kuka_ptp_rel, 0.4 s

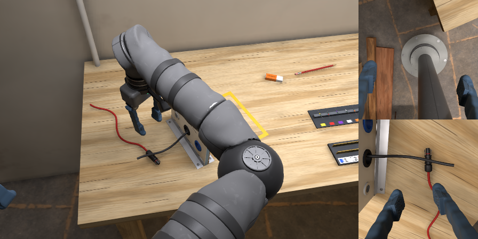R joints 91 49 -89 89 -128 114 -44, 578 -318 985, -1 -2 -100, -71 70 -1, 45. L joints 116 15 -86 114 -98 109 -142, 339 -26 1138, 0 0 -100, -44 -90 0, 124. Camera 96 -380 1638, 60 -3 -80, -4 -100 0

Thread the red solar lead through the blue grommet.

R: PTP_REL {A1 -5.55, A2 -0.63, A3 0.78, A4 1.53, A5 -1.24, A6 -5.08, A7 7.88}
R: GRIP(42.2)
